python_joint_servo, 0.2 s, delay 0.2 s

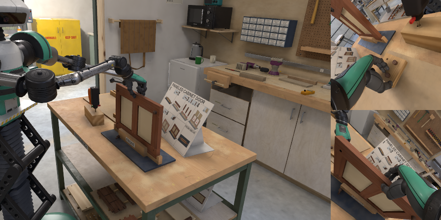R joints 83 1 -74 63 72 -58 5, 553 178 280, 6 7 -100, 56 82 9, 12, tips 20 43 120, 23 72 125, 3 68 123, -10 40 66, -21 39 60. L joints 38 62 -38 42 109 -86 -110, 400 544 55, 0 1 -100, -25 97 1, 34, tips 15 -22 124, 24 -71 126, 6 -71 125, -10 -40 66, -21 -39 60. Torso joints 378. Base. Camera 829 -1025 700, -10 93 -37, 99 13 6
right.servo_j([1.443, 0.011, -1.296, 1.093, 1.251, -1.006, 0.080])
right.gripper.move(0.012)
right.move_thumb(0.020, 0.043, 0.120)
right.move_index(0.023, 0.072, 0.125)
right.move_middle(0.003, 0.068, 0.123)
right.move_ring(-0.010, 0.040, 0.066)
right.move_little(-0.021, 0.039, 0.060)
left.servo_j([0.662, 1.083, -0.667, 0.726, 1.902, -1.504, -1.924])
left.gripper.move(0.034)
left.move_thumb(0.015, -0.022, 0.124)
left.move_index(0.024, -0.071, 0.126)
left.move_middle(0.006, -0.071, 0.125)
left.move_ring(-0.010, -0.040, 0.066)
left.move_little(-0.021, -0.039, 0.060)
torso.move(0.378)
base.move(0.000, 0.000, 0.000)

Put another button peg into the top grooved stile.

right.servo_j([1.444, 0.011, -1.296, 1.094, 1.250, -1.007, 0.083])
right.gripper.move(0.000)
right.move_thumb(0.022, 0.071, 0.102)
right.move_index(0.021, 0.050, 0.118)
right.move_middle(0.004, 0.051, 0.116)
right.move_little(-0.021, 0.039, 0.059)
left.servo_j([0.662, 1.083, -0.667, 0.727, 1.902, -1.504, -1.924])
left.gripper.move(0.021)
left.move_thumb(0.015, -0.028, 0.124)
left.move_index(0.024, -0.062, 0.126)
left.move_middle(0.006, -0.064, 0.125)
left.move_little(-0.022, -0.039, 0.059)
